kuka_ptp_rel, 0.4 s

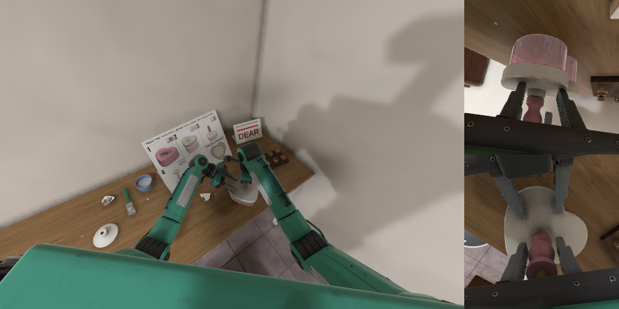R joints 29 -3 -35 85 14 -110 127, 563 -1 114, 1 1 -100, 100 1 1, 42. L joints 17 5 -12 82 59 -88 -78, 568 51 81, -1 -79 -62, 100 -2 1, 46. Torso joints 811. Base. Camera 130 10 781, 67 8 -74, 12 -99 0

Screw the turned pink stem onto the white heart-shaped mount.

R: PTP_REL {A1 5.39, A2 6.38, A3 -10.03, A4 -0.01, A5 11.70, A6 3.32, A7 -35.58}
L: PTP_REL {A1 -0.02, A2 0.00, A3 -0.01, A4 -0.05, A5 0.00, A6 0.05, A7 -0.06}
